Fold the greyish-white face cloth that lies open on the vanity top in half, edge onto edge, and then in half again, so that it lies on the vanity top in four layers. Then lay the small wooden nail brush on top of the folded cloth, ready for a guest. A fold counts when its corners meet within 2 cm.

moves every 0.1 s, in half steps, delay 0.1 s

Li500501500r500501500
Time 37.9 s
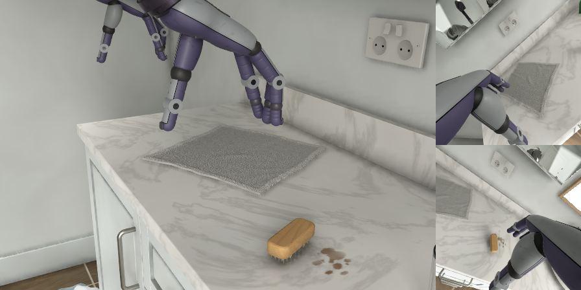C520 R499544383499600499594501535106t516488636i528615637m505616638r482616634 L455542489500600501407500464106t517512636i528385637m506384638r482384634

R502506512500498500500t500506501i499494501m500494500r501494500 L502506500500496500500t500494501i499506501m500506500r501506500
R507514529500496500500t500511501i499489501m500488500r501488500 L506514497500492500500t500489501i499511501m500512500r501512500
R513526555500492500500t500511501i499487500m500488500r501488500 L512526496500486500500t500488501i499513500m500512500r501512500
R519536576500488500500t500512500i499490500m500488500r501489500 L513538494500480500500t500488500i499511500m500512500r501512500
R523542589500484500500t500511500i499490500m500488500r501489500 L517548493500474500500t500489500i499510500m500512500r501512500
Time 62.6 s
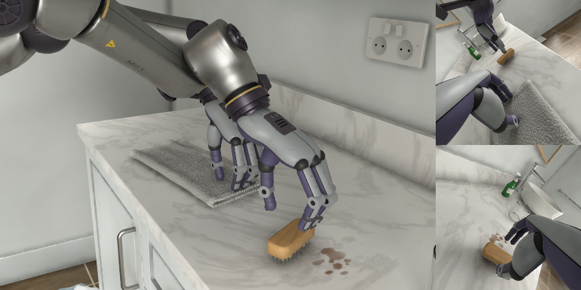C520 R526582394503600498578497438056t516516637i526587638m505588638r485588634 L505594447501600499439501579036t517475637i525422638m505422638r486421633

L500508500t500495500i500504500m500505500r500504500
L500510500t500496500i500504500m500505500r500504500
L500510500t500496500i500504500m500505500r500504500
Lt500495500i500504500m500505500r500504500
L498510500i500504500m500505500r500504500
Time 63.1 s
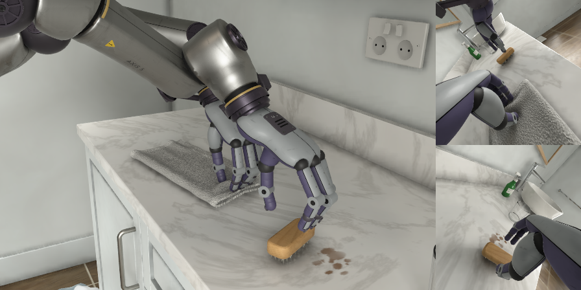C520 R526582394503600498578496438056t516516637i526587638m506588638r485588634 L505594447501600499439501579025t517470637i524428638m505430638r486427633

Lt500495500i500504500m500505500r500504500
Lt500494500i500504500m500505500r500504500
Li500504500m500505500r500504500
Lt500494499i500504500m500505500r500504500
Lt500493499i500504500m500505500r500504500
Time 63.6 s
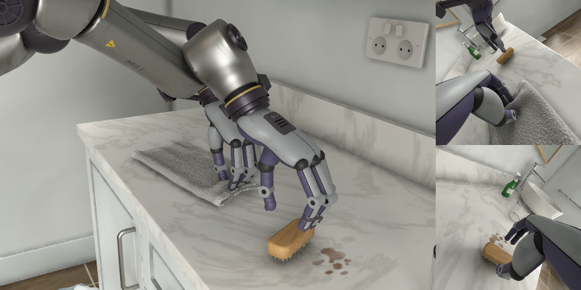C520 R526582394503600498578496438056t516516637i526587638m506588638r485588634 L505594447501600500439501579013t517465637i524434638m506437638r487434633

Li500504500m500505500r500504500
Lt500494500i500504500m500505500r500504500
L500512500t500499500i500505500m500505500r500504500
Li500505500m500501500r500504500
L498512500i499506500r500504500
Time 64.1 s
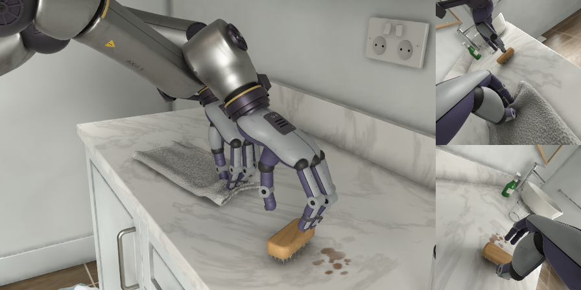C520 R526582394503600498578496438056t516516637i526587638m506588638r485588634 L505594447501600499439501579008t516464638i523438638m505441638r487440633

L498510500i499506499r500504500
Lt500495499i500503499m500501499r501506500
Lt501482495i499509496m500505498
Lt503470489i499516493m500509496
L498512500t504463483i498521490m500511494
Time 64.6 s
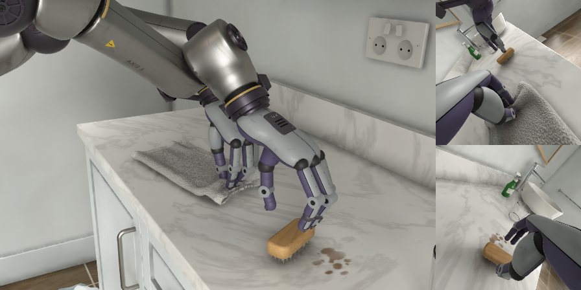C520 R526582394503600498578496438056t516516637i526587638m505588638r485588634 L505594447501600499439501579004t516462637i523441638m505441638r488446634

hold
Lt504465484m500511495r500501500
hold
Lt504465484
Lm500512495
Li498521491
hold
Lt504464484m500512494
Li498521490
hold
Li498522490
L500500500500500500500t504463483
L498492502
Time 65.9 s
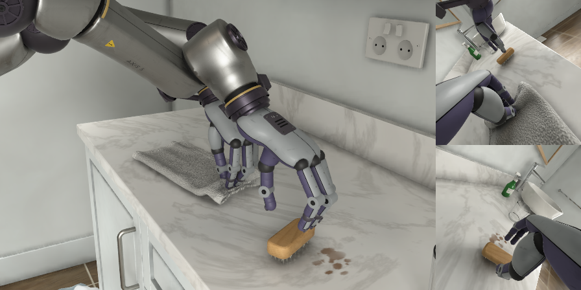C520 R526582394503600498578496438056t516516637i526587638m506588638r485588634 L505594447502600499439501579003t517461637i523441639m505442638r488447634

L495482507498500502500
L488460514
L483438521m500513494
L477430530
L469430544
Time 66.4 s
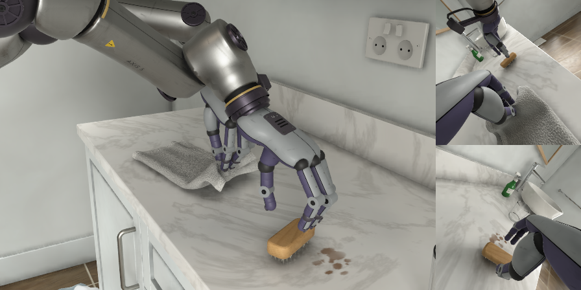C520 R526582394503600498578497438056t516516637i526587638m506588638r485588634 L502582451501600499439502579002t517461637i523441639m505442639r488447634

L459438556498500498500
L450450563493500497500
L448476567491498495500
L450508565491498495500
L458526554493500497500
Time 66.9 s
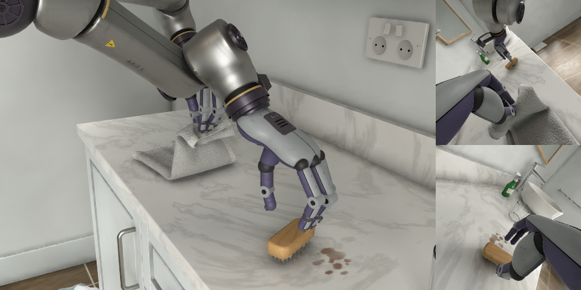C520 R526582394503600498578497438056t516516637i526587638m505588638r485588634 L489573467504600493438508578002t517461637i523441639m506442639r488447634

L468526540
L482518523500500498500
hold
hold
hold
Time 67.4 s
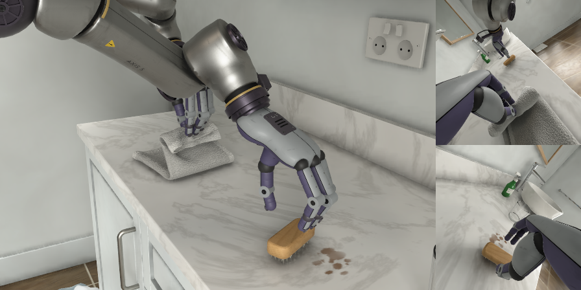C520 R526582394503600498578497438056t516516637i526587638m505588638r485588634 L484577473506599492439510578002t517460637i523441639m505442639r488447634

hold
hold
hold
hold
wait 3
L488508514498500498500
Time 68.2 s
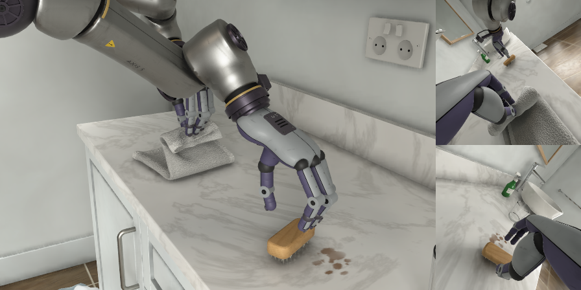C520 R526582394503600498578496438056t516516637i526587638m506588638r485588634 L485577473506599492439510578002t517460637i523441639m505442639r488447634

L478520528495500497500
L473538535491500493500
L476550528486500490500
L478542528490500491500
L480524526t504464484
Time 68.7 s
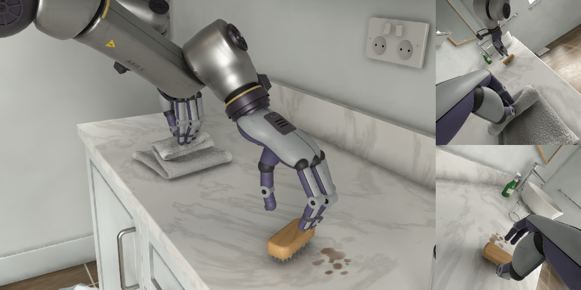C520 R526582394503600498578497438056t516516637i526587638m505588638r485588634 L479586480512598484440520577002t517460637i523441639m506442639r488447634

L487508516t503474489i499515493m500507495r500496500
L495502507t501493497i500499498m500495498r499489501
L498500502t500507499i501486500m500490498r499484501
L498500502t500510500i501488499m500488499r499489499
L498500502t499511500i501490499m500490499r499492499
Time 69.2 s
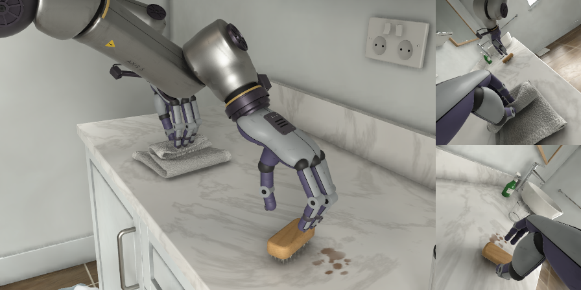C520 R526582394503600498578497438056t516516637i526587638m506588638r485588634 L477587483512598484440520577017t517464636i524430638m506432637r487433634

L497500505t500506500i500497499m500495500r500495499
L489498516502500502500t500501500i500501500m500499500
L480498526505500505500
L473498533507500507500
L470498538509500507500
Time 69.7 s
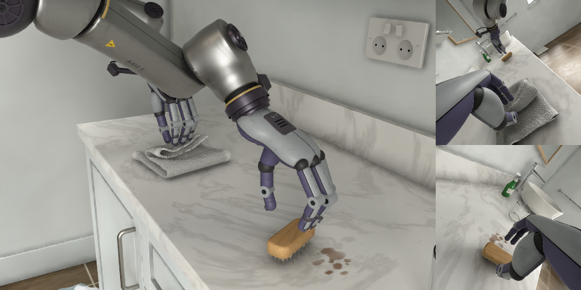C520 R526582394503600498578497438056t516516637i526587638m505588638r485588634 L473587488509599487439516578025t517469636i524428638m506428637r486428634

L468492540509500507500
L470488540509500507500
L472480537509500507500
L475472533507500507500t500503500i500496500m500497500r500496500
L476462526507500505500t500509500i501491500m500491500r499491500
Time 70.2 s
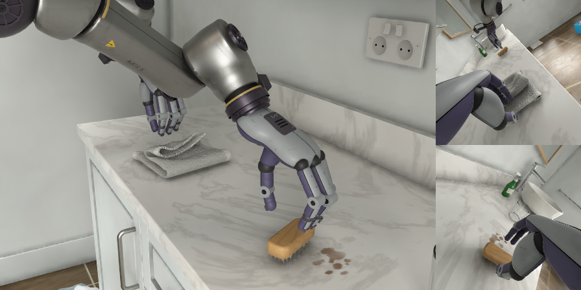C520 R526582394503600498578497438056t516516637i526587638m506588638r485588634 L464583498504600495439506579025t517469636i524428638m506427637r486427634

L474456516505502503500t500514500i501486500m500486500r499488500
L466440502t500517500i502483500m500483500r499483500
L454432492500498502500t500515500i501485500m500486500r499485500
L440432480503492504500i501491500
L431442473505486505500
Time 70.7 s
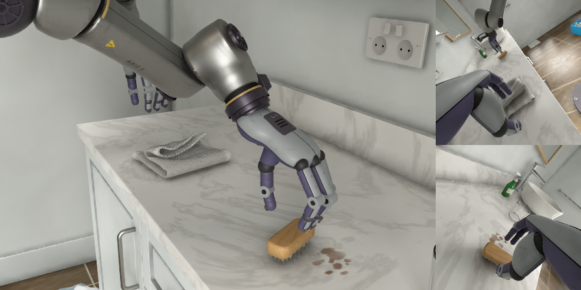C520 R526582394503600498578497438056t516516637i526587638m505588638r485588634 L455569499502600497438503578064t516489637i526408638m505408638r484407634

L426452470505482505500
L431462473505482505500
L445470477505486505500
L463480484503490504500
L481490493
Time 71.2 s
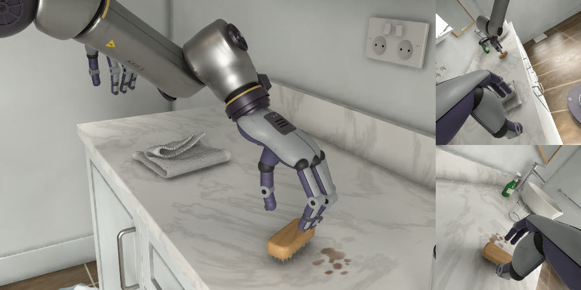C520 R526582394503600498578497438056t516516637i526587638m506588638r485588634 L437557492498600502426497568069t517492637i526406638m505406638r484405634

hold
L502500500500500502500
hold
hold
L520506497503498504500t500496500i500503500m500503500r500503500
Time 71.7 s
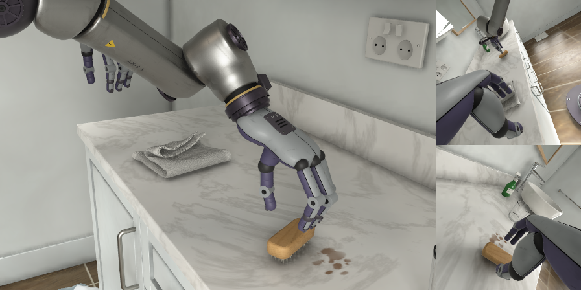C520 R526582394503600498578496438056t516516637i526587638m506588638r485588634 L437557492497600502426496567069t517492637i526406638m505406638r484405634

L543512491508496509500t500495500i500502500m500501500r500505500
L569520486511492514500t501485500i499508500m500504500
L588526483513490518500t500499500i500501500m500500501
L602532481517490519500t500490500i500506500m500504500
L604532478517488519500t499505500i500499500m500502500
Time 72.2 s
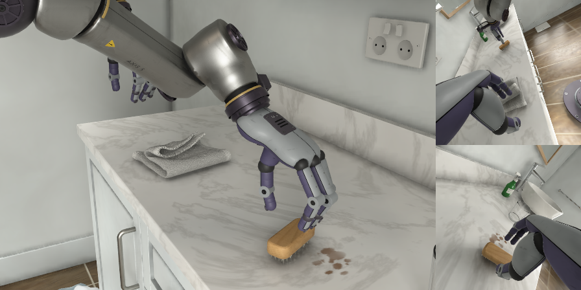C520 R526582394503600498578496438056t516516637i526587638m506588638r485588634 L455562489482598512423479560057t517483637i526411638m505409638r485410634

L598534481515490518500
L592538482513492514500
L581544486
L569550488
L546556494
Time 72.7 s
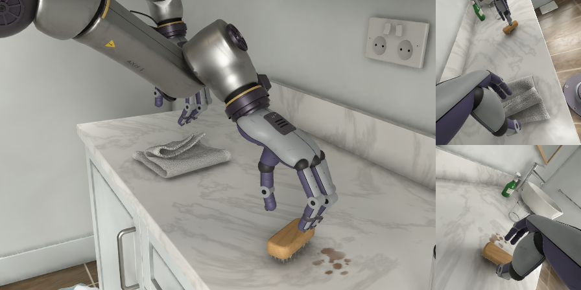C520 R526582394503600498578496438056t516516637i526587638m505588638r485588634 L478573485471594519422466553059t516486637i526411638m505410638r485410634

L524558498
L509556503
L499550506
L486530514
L477510520
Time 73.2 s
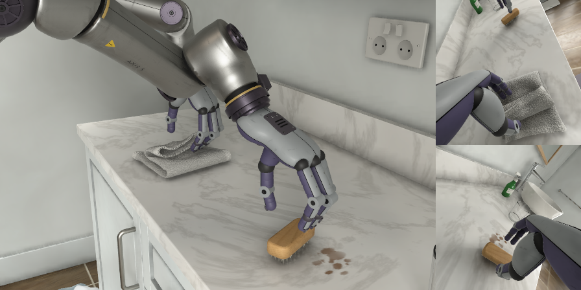C520 R526582394503600498578497438056t516516637i526587638m505588638r485588634 L480587486472594519422466553059t516487637i526411638m506410638r485410634

L471500521
L469496519
L465492518
L462488515
L458488517
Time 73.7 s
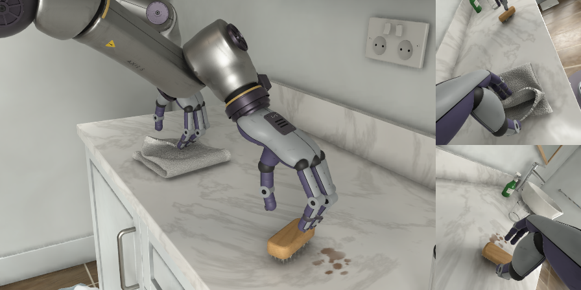C520 R526582394503600498578497438056t516516637i526587638m505588638r485588634 L471585491472594519422466553059t516487637i526411638m505410638r485410634

L459492521
L462496525500504498500
L466500526497508494500
L469502532492516491500
L472502537490520489500
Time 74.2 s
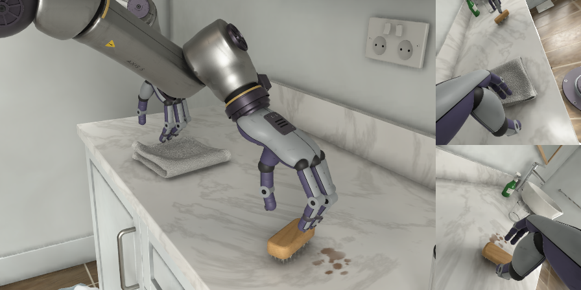C520 R526582394503600498578497438056t516516637i526587638m506588638r485588634 L462584498477596518425471559059t516487637i526411638m505410638r485410634

L470492538492514491500
L465476534
L461454521498502500500
L456436505
L443428485495500495500
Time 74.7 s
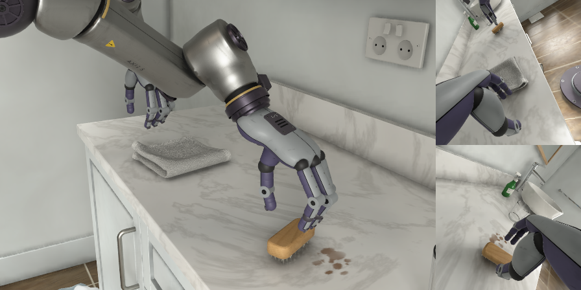C520 R526582394503600498578497438056t516516637i526587638m505588638r485588634 L452576504482597516428476565059t516487637i526411638m506410638r485410634

L431430473490500489500
R500500500 L422440469486500486500
L423452466483500485500
L436464470486500486500
L458478479490500489500
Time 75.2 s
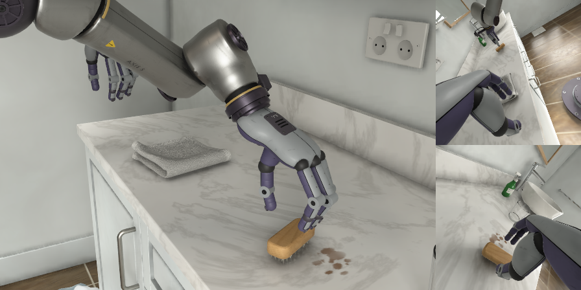C520 R526582394503600498578497438056t516516637i526587638m506588638r485588634 L433561496495600505426493567059t516487637i526411638m506410638r485410634

L480490489
hold
L500500500498500500500
hold
hold
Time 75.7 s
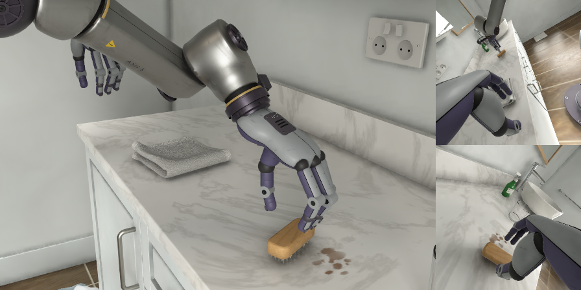C520 R526582394503600498578497438056t516516637i526587638m506588638r485588634 L431559494498600502426497567059t516487637i526411638m505410638r485410634

L517510495t500497500i500503500m500503500r500503500
L538522487t500491500i499508500m500508500r501508500
L561534480498500498500t500488500i499512500m500512500r501512500
L575542477497500496500t501496500i500502500m500501500r501506500
L587550473497500494500t501486498i499508499m500504499r500505500
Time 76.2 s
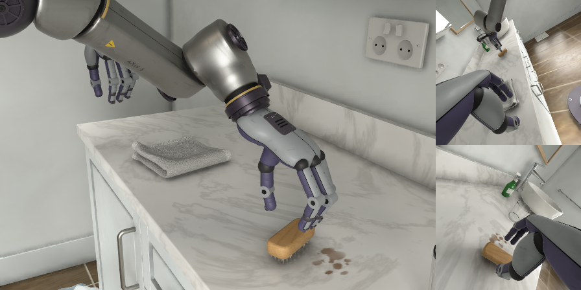C520 R526582394503600498578496438056t516516637i526587638m505588638r485588634 L443566491499600501426498567041t516477637i525420638m506420638r486420634

L587550473497498494500t500498500i500503500m500503500r500503500
L583550474497498496500t500498500
L573548476t500498500i500502500m500501500
L562548481t501485497i499509498m500503499
L546548484t500501500i500501500m500501500
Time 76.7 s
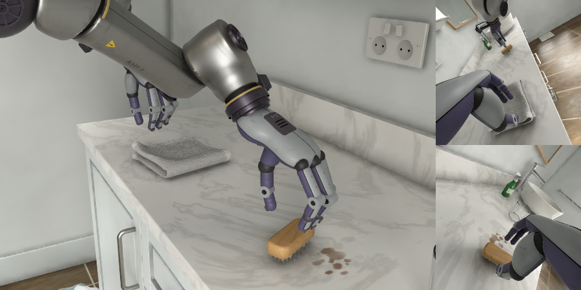C520 R526582394503600498578496438056t516516637i526587638m505588638r485588634 L464580484501600499426501567028t517469636i525426638m506422637r486423634

L523548490i500498500
L505544495
L493528495500498500500
L487512492500496500500
L484502490500494500500
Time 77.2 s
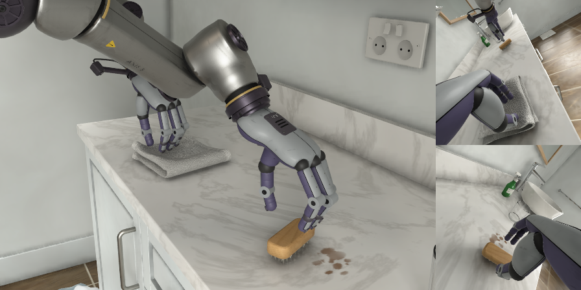C520 R526582394503600498578496438056t516516637i526587638m505588638r485588634 L466589482501600499425501566034t516474636i525424638m506423638r486423634

L486500488
L486496490500496500500
L488492492500496500500t500504500i500496500m500496500r500496500
L493478495t500509500i501491500m500491500r499491500
L492462501t500513500i501488500m500488500r499488500
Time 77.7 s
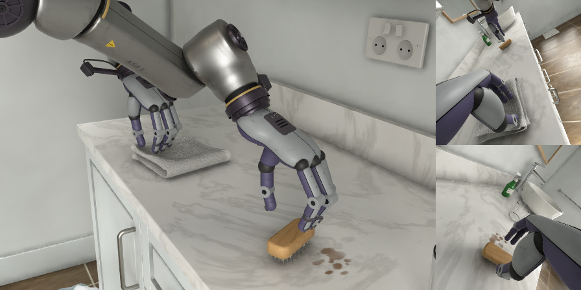C520 R526582394503600498578497438056t516516637i526587638m506588638r485588634 L463587479501600499423501563041t516477636i525420638m505419638r486419634

L479448510r499491500
L462438515m500495500
L441434524500502502500
L428436530503504504500
L424442533503506504500
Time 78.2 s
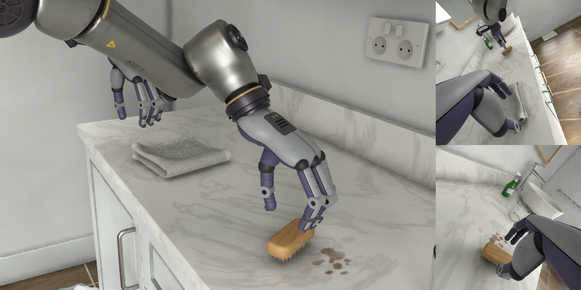C520 R526582394503600498578497438056t516516637i526587638m506588638r485588634 L450570485500600500423500564060t516487636i526411638m505410638r485410634

L426450533503506506500
L440462526503504506500
L459472519503504504500
L479486510
L494496503
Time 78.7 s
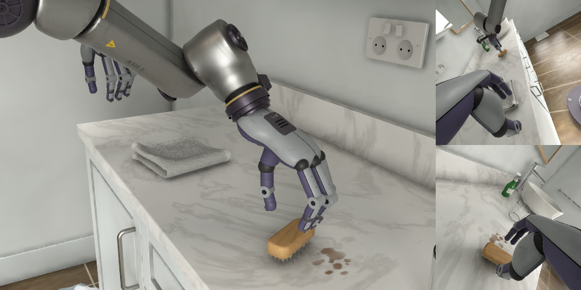C520 R526582394503600498578497438056t516516637i526587638m506588638r485588634 L436561491498600502426497567060t516487636i526411638m506410638r485410634

hold
hold
L508504501500488500500t500499500r500501500
L517508503500476502500t500494500i500502500m500501500
L523510504500464502500t500498500i500501500m500502500
